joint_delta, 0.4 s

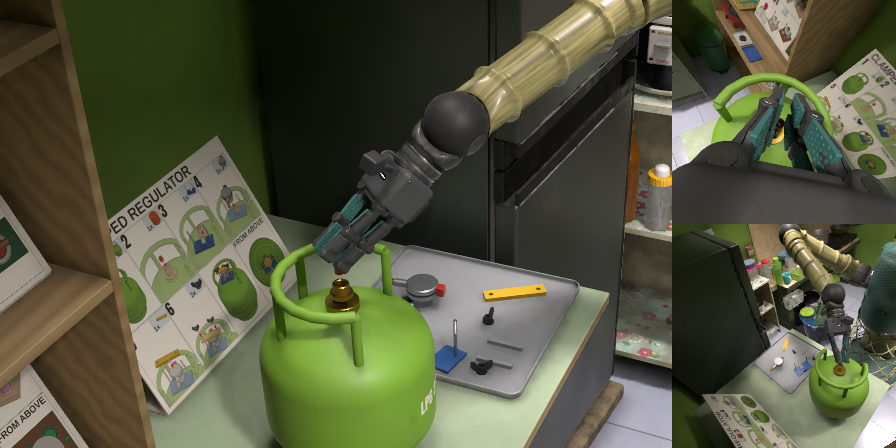R joints 137 36 58 114 95 31 37, 746 33 343, 54 54 -65, 71 -71 1, 12. Torso joints 492. Camera 130 1133 1167, 41 -74 -53, -89 -45 -7

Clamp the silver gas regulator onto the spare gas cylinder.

R493497487510465483529488
